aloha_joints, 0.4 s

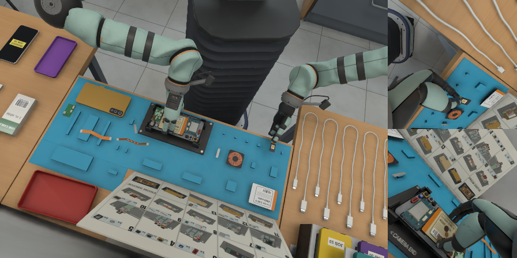R joints 39 59 -75 127 45 -106 139, 362 -233 49, -1 -3 -100, 92 -38 1, 46, tips 13 10 105, 18 69 105, 3 69 105. L joints 69 39 -117 109 0 -61 -43, 431 65 40, 86 -51 -6, 9 4 99, 0, tips 14 -35 104, 15 -44 105, 5 -38 52. Torso joints 303. Base. Camera 647 -244 724, -36 10 -93, 7 99 8
[1.207, 0.677, -2.043, 1.896, -0.008, -1.056, -0.754, 0.00, 0.014, -0.035, 0.104, 0.015, -0.044, 0.105, 0.005, -0.038, 0.052, 0.677, 1.035, -1.304, 2.218, 0.788, -1.852, 2.434, 0.57, 0.013, 0.010, 0.105, 0.018, 0.069, 0.105, 0.003, 0.069, 0.105, 0.303, 0.000, 0.000, 0.000]

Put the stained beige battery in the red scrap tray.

[1.207, 0.677, -2.043, 1.896, -0.008, -1.056, -0.754, 0.00, 0.016, -0.043, 0.101, 0.016, -0.034, 0.101, 0.005, -0.038, 0.052, 0.672, 1.031, -1.307, 2.213, 0.778, -1.846, 2.434, 0.57, 0.013, 0.010, 0.105, 0.018, 0.069, 0.105, 0.003, 0.069, 0.105, 0.303, 0.000, 0.000, 0.000]
